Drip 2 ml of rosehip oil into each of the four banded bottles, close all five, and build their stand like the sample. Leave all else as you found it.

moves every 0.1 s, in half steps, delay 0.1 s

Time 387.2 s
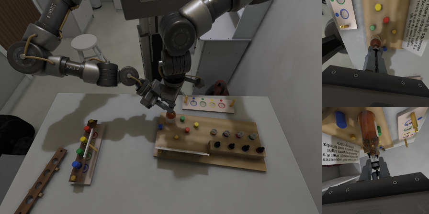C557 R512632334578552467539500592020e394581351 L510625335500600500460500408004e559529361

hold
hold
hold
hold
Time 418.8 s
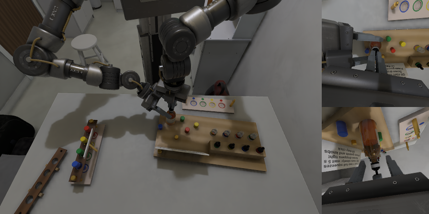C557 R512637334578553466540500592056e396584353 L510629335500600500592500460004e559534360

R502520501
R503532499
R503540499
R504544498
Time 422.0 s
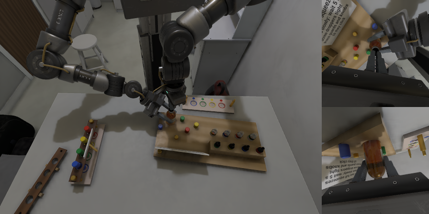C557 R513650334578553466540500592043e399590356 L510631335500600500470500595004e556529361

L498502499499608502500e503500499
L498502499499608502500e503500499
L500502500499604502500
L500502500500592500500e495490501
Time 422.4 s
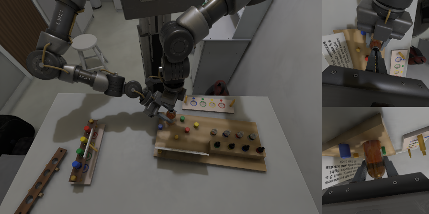C557 R513650334578553466540500592043e399591356 L510631335500600500549500587004e556529361

L500502500500570500500
L500502500500540500500
L500502500500518500500
hold
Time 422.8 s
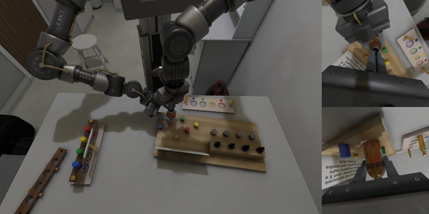C557 R513650334578553466540500592043e399591356 L510631335500600500586500551004e555527361

hold
L500502500500500500528
hold
hold
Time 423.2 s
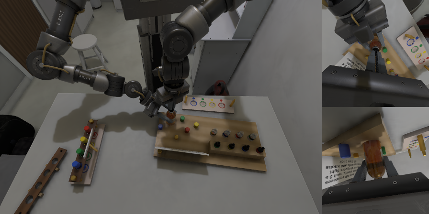C557 R513650334578553466540500591043e399591356 L510631335500600500587500548004e555527361

hold
hold
hold
L500498500500496500500
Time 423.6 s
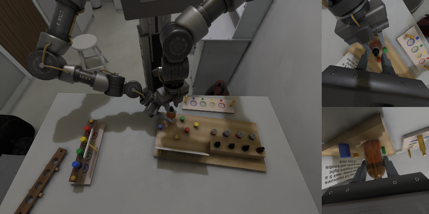C557 R513650334578553466540500592043e399591356 L510631335500600500587500549032e555527361

L500500500500484500500
L500500500500466500500
L500502500499438502500
L502502501499412502500
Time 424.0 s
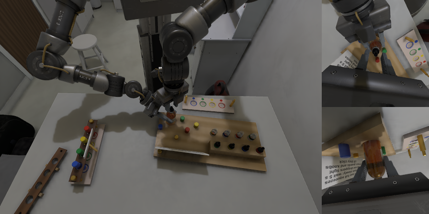C557 R513650334578553466540500592043e399591356 L510631335500600500581500559032e555528361

L502504501500398500500
L500504500500392500500
L499504502500390500500
L500504500500392500500
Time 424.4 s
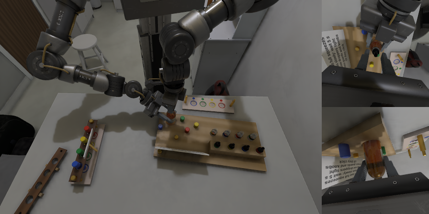C557 R513650334578553466540500592043e399591356 L510632335500600500522500598032e558534361

L500504500500392500500
L500504500500392500500e502514501
L502504501500390500500e500504500
L500504500500390500500e498506499
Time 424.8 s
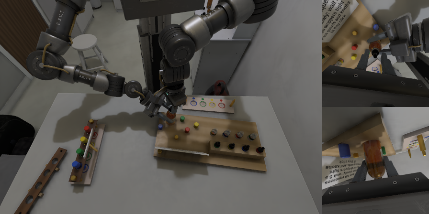C557 R513650334578553466540500592043e399591356 L510633335500600500445500583032e560540360

L499506502500390500500e499502502
L500504500500388500500
L500502500500390500500e500508500
L501504503502392501500e501508498
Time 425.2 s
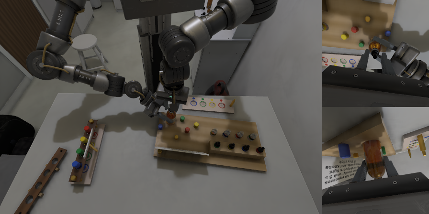C557 R513650334578553466540500592043e399590356 L510634335500600500401500516032e560541361

L500504500500392500500e499496502
L500504500500390500500e500504500
L499502502500390500500e500504500
L501504503500390500500e500506500
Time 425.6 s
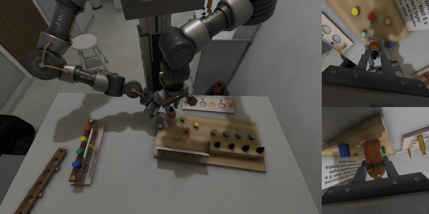C557 R513650334578553466540500592043e399591356 L510634335500600500421500439032e560542361

L501502498500390500500e500504500
L500506500502390501500e497498501
L500504500502390501500
L500502500500390500500e500504500
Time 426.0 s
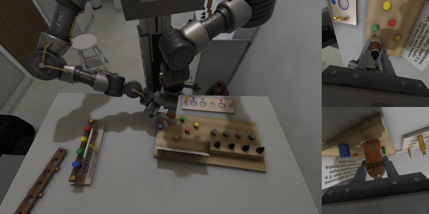C557 R513650334578553466540500592043e399591356 L510636335500600500490500401032e560543361

L501506503500390500500e498498499
L500504500500392500500
L500502500500392500500e498506499
L502504501502396501500e498502499
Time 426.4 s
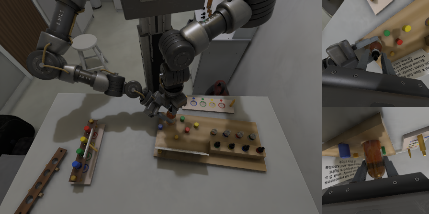C557 R513650334578553466540500592043e399591356 L510636335500600500566500425032e560544361

L502502501500416500500
L502502501500438500468
L500502500500466500500
hold
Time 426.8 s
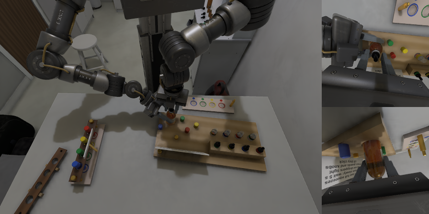C557 R513650334578553466540500592043e399590356 L510637335500600500598500478032e560546361

L499500502500498500500
hold
hold
hold
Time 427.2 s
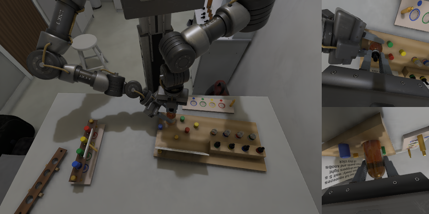C557 R513650334578552466540500592043e399590356 L510637335500600500599500484020e560546361

hold
L499500502500516500500
L499500502500536500500
L499500502502564501500
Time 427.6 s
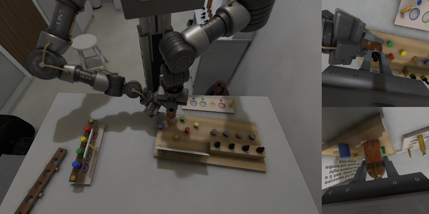C557 R513650334578553466540500592043e399590356 L510637335500600500598500480020e560546361

L499500502500586500500
L499500502500600500500e491468499
L500500500500608500500
L500500500500610500500
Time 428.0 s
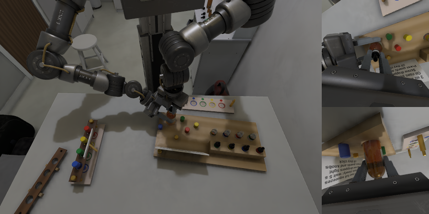C557 R513650334578553466540500592043e399590356 L510637335500600500570500429020e559542361

L500500500500610500500
L500500500500610500500
L500500500500610500500e491484499
L501500498500608500500e498498499
